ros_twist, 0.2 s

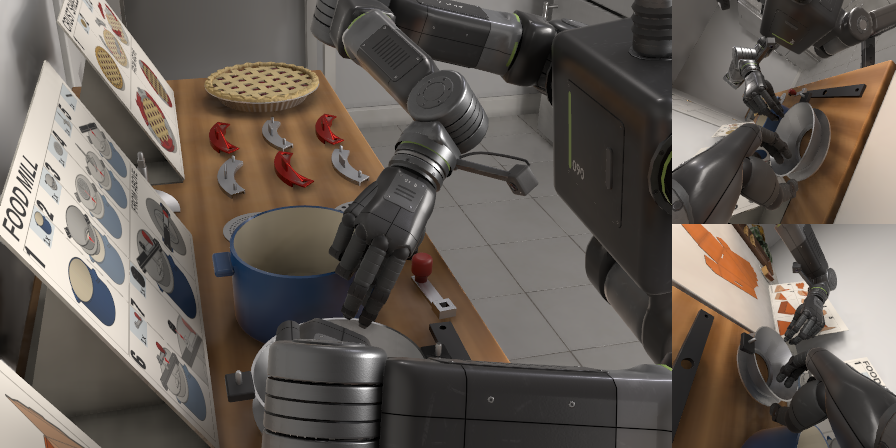R 427 180 89, 41 7 -91, 40 88 24, 30, tips 15 25 124, 24 70 125, 6 70 125, -10 40 66, -21 39 59. L 501 342 89, 22 -35 -91, 40 88 -24, 29, tips 15 -25 124, 24 -69 126, 6 -69 125, -10 -40 67, -21 -39 60. Base. Camera 561 841 556, -14 -86 -49, -99 16 0

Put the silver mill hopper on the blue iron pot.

right_twist: {linear: {x: 0.000, y: 0.000, z: 0.000}, angular: {x: 0.00, y: 0.00, z: 0.00}}
right_gripper: {position: 0.030}
right_thumb: {thumb_x: 0.000, thumb_y: 0.000, thumb_z: 0.000}
right_index: {index_x: 0.000, index_y: 0.000, index_z: 0.000}
right_middle: {middle_x: 0.000, middle_y: 0.000, middle_z: 0.000}
right_ring: {ring_x: 0.000, ring_y: 0.000, ring_z: 0.000}
right_little: {little_x: 0.000, little_y: 0.000, little_z: 0.000}
left_twist: {linear: {x: -0.001, y: -0.005, z: 0.000}, angular: {x: 0.00, y: 0.00, z: 0.00}}
left_gripper: {position: 0.030}
left_thumb: {thumb_x: 0.000, thumb_y: 0.000, thumb_z: 0.000}
left_index: {index_x: 0.000, index_y: 0.000, index_z: 0.000}
left_middle: {middle_x: 0.000, middle_y: 0.000, middle_z: 0.000}
left_ring: {ring_x: 0.000, ring_y: 0.000, ring_z: 0.000}
left_little: {little_x: 0.000, little_y: 0.000, little_z: 0.000}
cmd_vel: {linear: {x: 0.000, y: 0.000}, angular: {z: 0.00}}
